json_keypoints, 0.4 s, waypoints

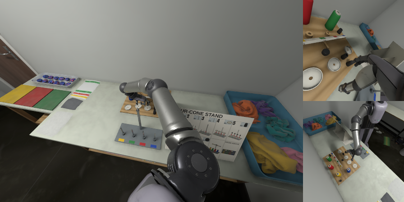R 509 -364 108, -1 0 -100, -71 -70 1, 68, tips 13 -1 104, 20 80 106, 5 80 105, -8 34 55. Base. Head -45 49. Camera 107 -57 716, 46 -47 -75, -71 -70 0
{"arm": {"points": [510.6, -364.0, 228.5, 540.6, -333.4, 108.1, 477.8, -394.9, 108.9], "thumb": [12.7, -0.9, 104.4], "index": [20.2, 79.5, 105.5], "middle": [5.2, 79.7, 105.3], "ring": [-8.3, 33.8, 55.1]}, "base": [0.0, 0.0, 0.000], "head": [-0.791, 0.849]}

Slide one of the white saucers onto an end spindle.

{"arm": {"points": [534.7, -368.0, 188.6, 547.1, -325.4, 68.7, 521.6, -409.7, 68.5], "thumb": [13.1, -1.0, 104.2], "index": [20.2, 79.7, 105.5], "middle": [5.2, 79.9, 105.3], "ring": [-8.6, 34.0, 54.6]}, "base": [0.1, 0.1, 0.000]}
